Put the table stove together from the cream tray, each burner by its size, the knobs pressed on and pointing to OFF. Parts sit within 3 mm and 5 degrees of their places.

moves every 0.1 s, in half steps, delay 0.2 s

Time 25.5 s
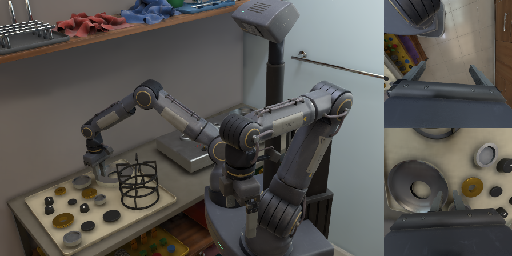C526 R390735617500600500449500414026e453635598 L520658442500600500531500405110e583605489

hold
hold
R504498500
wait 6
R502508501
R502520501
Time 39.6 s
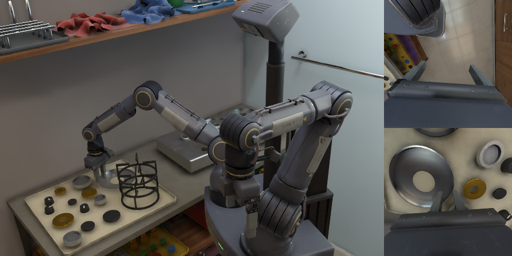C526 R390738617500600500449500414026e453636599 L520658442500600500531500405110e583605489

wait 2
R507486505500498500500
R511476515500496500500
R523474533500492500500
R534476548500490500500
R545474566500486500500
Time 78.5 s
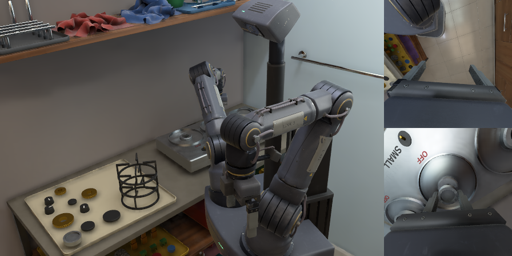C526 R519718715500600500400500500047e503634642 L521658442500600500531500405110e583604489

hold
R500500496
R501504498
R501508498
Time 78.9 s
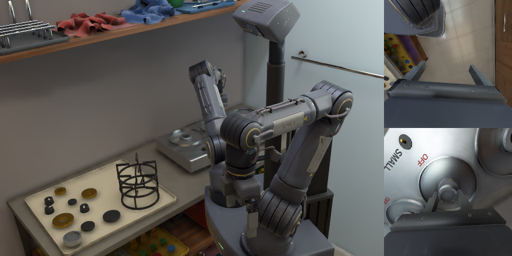C526 R519718713500600500400500500047e503632641 L521658442500600500531500405110e583604489

R501508498
R499510497
R499510497
R501508498
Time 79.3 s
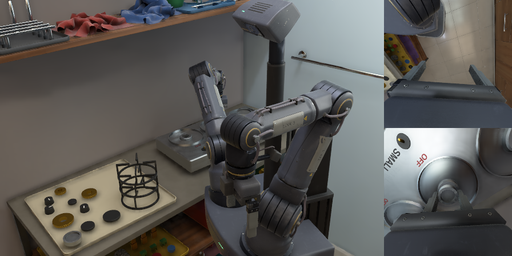C526 R519720713500600500400500500047e503633642 L521658442500600500531500405110e583605489

R501508498
R501508498
hold
R501500498
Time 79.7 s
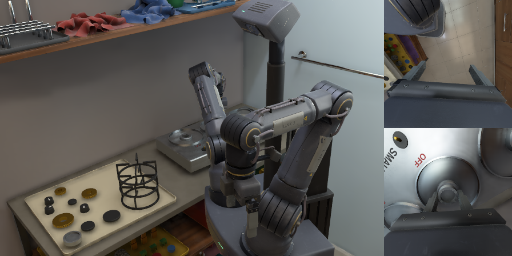C526 R519723713500600500400500500047e503634642 L521658442500600500531500405110e583604489

hold
hold
R501498498500500500512
hold
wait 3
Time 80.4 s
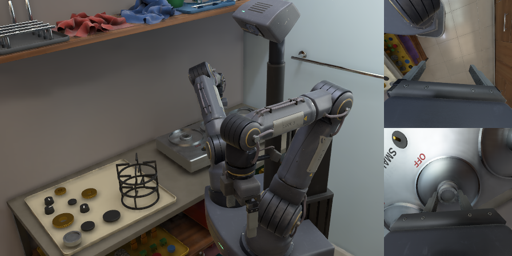C526 R519723713500600500400500500049e503634643 L521658442500600500531500405110e583605489

hold
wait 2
R499480497
R497466497500500500524
R490464487
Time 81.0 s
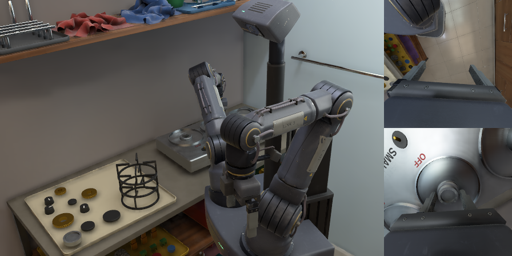C526 R520723713500600499400500500059e503634643 L521658442500600500531500405110e583605489

R481470473
R465474449500494500500
R449478428500486500500
R437480414500482500500
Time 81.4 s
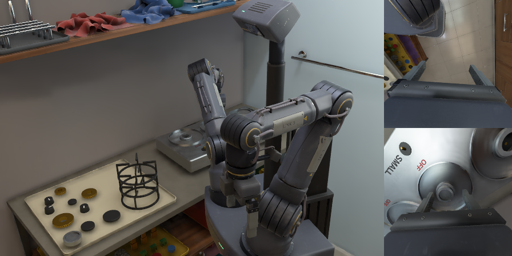C526 R516716709500600500400500499079e502630639 L521658442500600500531500405110e583604489

R433480410500480500500
R432478408500478500500
R432478408500478500500
R432478408500476500500
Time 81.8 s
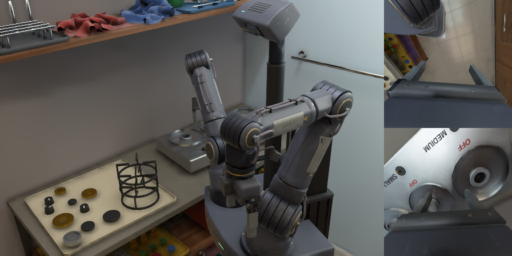C526 R503712691500600500401500485083e499616624 L521658442500600500531500405110e583605489

R433478408498474499500
R433478408497474501500
R433478408499474502500
R433478410500472500500
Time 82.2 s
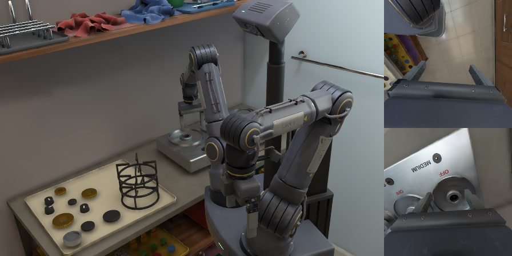C526 R488707671501600500406501467083e505606609 L521658442500600500531500405110e583605489

R433478410498470499500
R435480411498470499500
R433482410499470502500
R432482408499470502500
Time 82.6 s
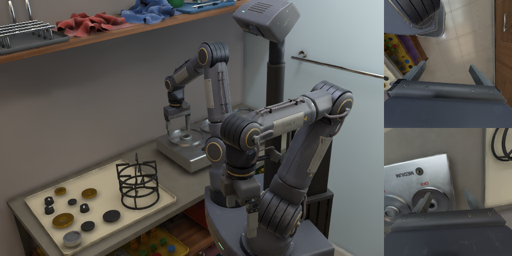C526 R473703651500600500415501447083e513602601 L521658442500600500531500405110e583605489

R432482408498470499500
R432484408498468499500
R432486408500468500500
R432486408499468502500
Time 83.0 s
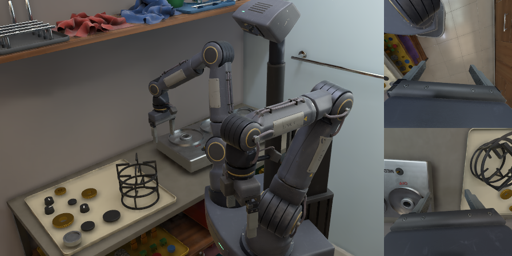C526 R458699631501600500429501429083e518601599 L521658442500600500531500405110e583605489

R433488410497468501500
R432490408498466499500
R432492408500468500500
R430492407499468502500
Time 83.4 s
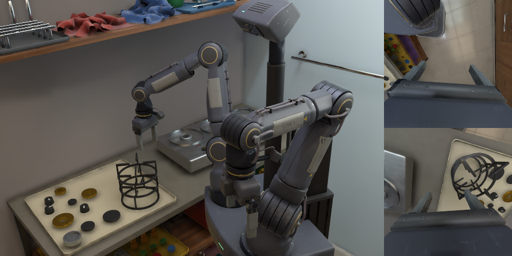C526 R443696611500600500449500414083e513602602 L521658442500600500531500405110e583605489

R432494408499468502500
R432496408500468500500e425522509
R433498408500470500500
R431502410497470501500
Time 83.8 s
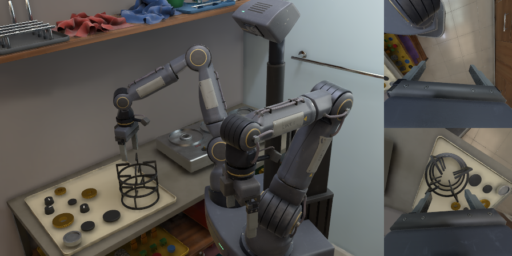C526 R428695591500600501472501404083e500605604 L521658442500600500531500405110e583605489

R432502408499470502500
R433504408500472500500
R433506408500472500500
R434512413499472502500
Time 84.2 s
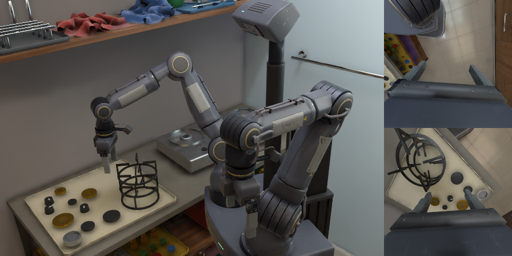C526 R412695571500600500494500400083e482611603 L520658442500600500531500405110e583604489

R435516411499474502500
R436522412499476502500
R439530415499476502500
R443542423499478502500
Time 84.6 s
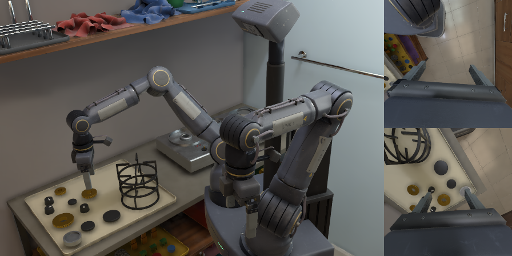C526 R397699551501600500514500401083e464621593 L520658442500600500531500405110e583604489

R448556432499480502500
R461570448499482502500e453566455
R471580460499484502500e461564467
R480580475499490502500
